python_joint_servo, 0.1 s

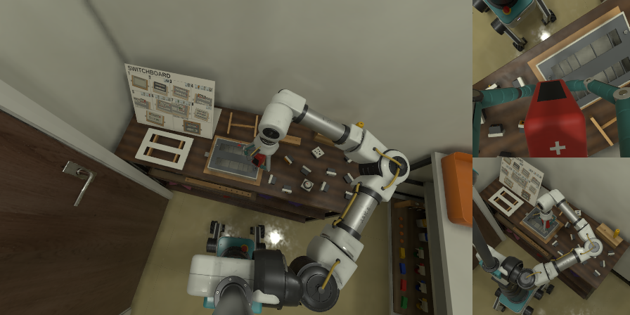R joints 104 38 -77 109 -80 102 -127, 456 -66 183, 0 5 -100, 94 34 2, 38, tips 0 -28 197, 28 11 198, -14 12 197. Torso joints 237. Base. Camera 161 -1 954, 36 4 -93, 9 -100 0
arm.servo_j([1.814, 0.662, -1.340, 1.906, -1.391, 1.775, -2.216])
arm.gripper.move(0.038)
arm.move_thumb(0.000, -0.028, 0.197)
arm.move_index(0.028, 0.011, 0.198)
arm.move_middle(-0.014, 0.012, 0.197)
torso.move(0.237)
base.move(0.000, 0.000, 0.000)

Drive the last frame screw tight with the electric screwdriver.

arm.servo_j([1.812, 0.663, -1.342, 1.908, -1.396, 1.773, -2.216])
arm.gripper.move(0.024)
arm.move_thumb(0.000, 0.004, 0.187)
arm.move_index(-0.016, -0.016, 0.176)
arm.move_middle(0.014, -0.009, 0.182)
